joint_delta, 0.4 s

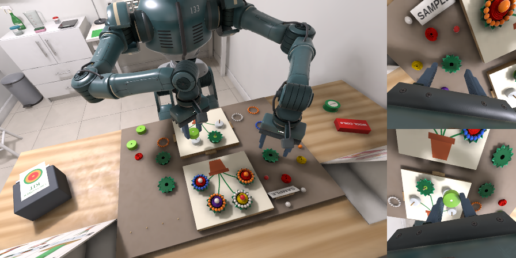R joints 80 20 -77 91 -99 99 44, 471 -49 115, 0 0 -100, 42 -91 0, 39. L joints 83 28 -86 66 -96 88 -4, 579 191 66, -1 -1 -100, -66 -75 1, 65. Torso joints 367. Base. Camera 875 -102 568, -67 9 -74, 23 97 -9

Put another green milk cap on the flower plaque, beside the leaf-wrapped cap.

R499393487529499508631491 L501500498504496500505500 B500500500
